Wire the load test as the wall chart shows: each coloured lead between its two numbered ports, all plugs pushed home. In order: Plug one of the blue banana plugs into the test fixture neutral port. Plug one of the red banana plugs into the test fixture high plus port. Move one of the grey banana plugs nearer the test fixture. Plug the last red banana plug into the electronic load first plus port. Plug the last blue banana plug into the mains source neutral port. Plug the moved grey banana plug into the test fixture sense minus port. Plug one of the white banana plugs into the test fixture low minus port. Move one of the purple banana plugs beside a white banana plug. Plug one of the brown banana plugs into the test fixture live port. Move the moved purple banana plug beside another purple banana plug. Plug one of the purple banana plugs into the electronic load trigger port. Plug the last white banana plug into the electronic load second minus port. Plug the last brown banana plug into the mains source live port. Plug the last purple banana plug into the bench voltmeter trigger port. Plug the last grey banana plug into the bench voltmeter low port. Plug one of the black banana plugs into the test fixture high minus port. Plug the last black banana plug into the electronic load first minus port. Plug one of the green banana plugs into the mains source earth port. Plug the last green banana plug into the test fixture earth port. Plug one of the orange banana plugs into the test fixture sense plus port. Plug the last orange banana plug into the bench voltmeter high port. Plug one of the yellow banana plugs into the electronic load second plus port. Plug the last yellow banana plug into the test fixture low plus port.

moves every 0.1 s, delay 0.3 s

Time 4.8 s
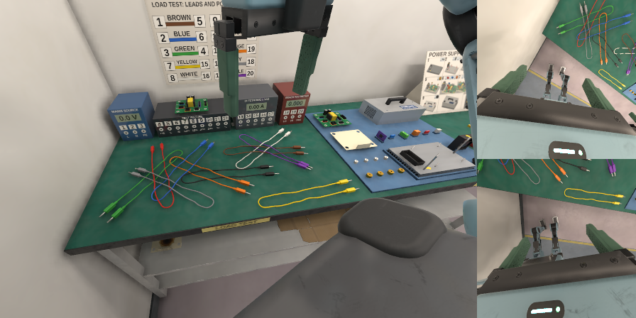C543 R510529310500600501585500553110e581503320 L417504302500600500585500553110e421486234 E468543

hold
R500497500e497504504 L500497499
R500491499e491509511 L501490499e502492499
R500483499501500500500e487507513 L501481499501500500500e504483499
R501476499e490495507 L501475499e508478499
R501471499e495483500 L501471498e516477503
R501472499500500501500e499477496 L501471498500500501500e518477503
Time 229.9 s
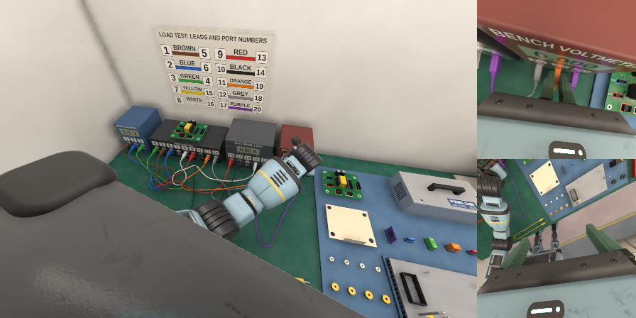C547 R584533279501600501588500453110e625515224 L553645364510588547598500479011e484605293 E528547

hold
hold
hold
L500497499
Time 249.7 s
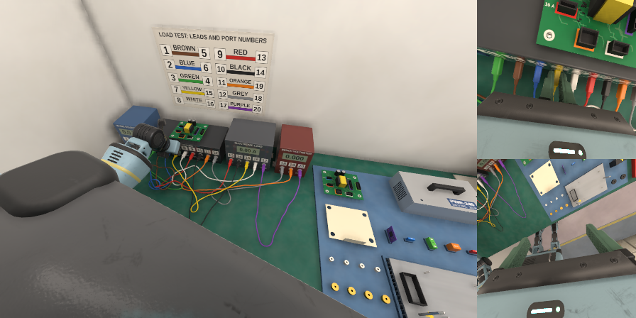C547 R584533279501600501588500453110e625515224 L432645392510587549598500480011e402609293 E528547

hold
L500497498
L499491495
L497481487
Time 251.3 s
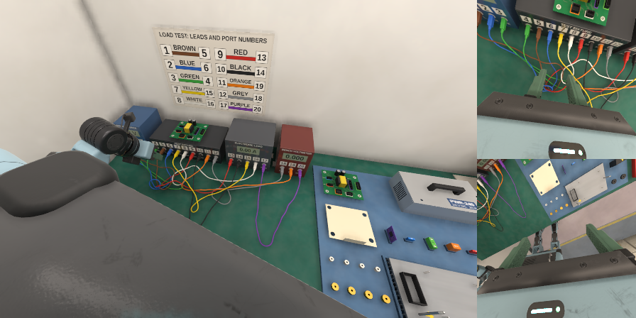C547 R584533279501600501588500453110e625515224 L425618360510587549598500480039e387607274 E528547

hold
hold
hold
hold
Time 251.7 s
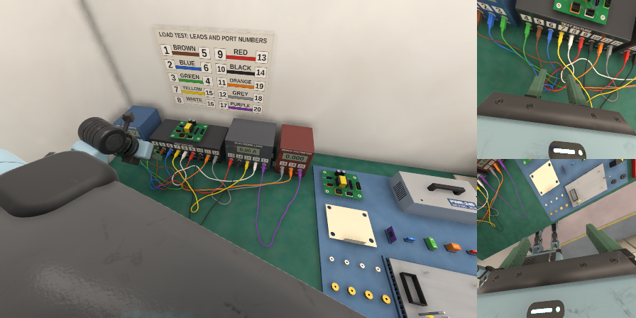C547 R584533279501600501588500453110e625515224 L425618360510587549598500480039e387607274 E528547

hold
hold
hold
hold
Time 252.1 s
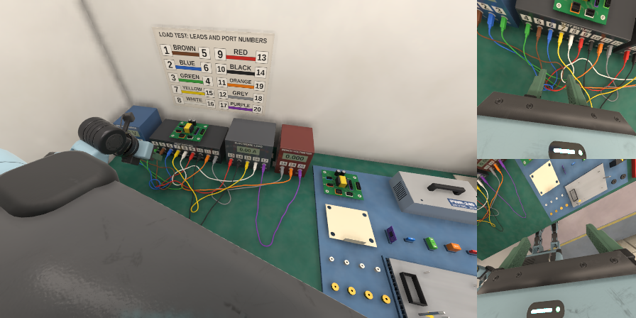C547 R584533279501600501588500453110e625515224 L425618360510587549598500480039e387607274 E528547

done
